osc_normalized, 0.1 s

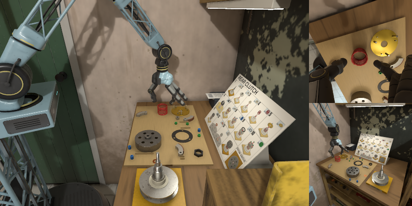R 711 43 96, 1 1 -100, 75 -66 0, 77, tips 0 -51 176, 30 124 157, 0 49 178, -30 122 159. Camera 329 -831 570, 31 83 -46, 93 -37 -4

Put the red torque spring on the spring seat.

[-0.004, 0.005, -0.040, 0.000, 0.000, 0.000, -0.02, 0.000, 0.000, 0.000, 0.000, 0.000, 0.000, 0.000, 0.000, 0.000, 0.000, 0.000, 0.000]
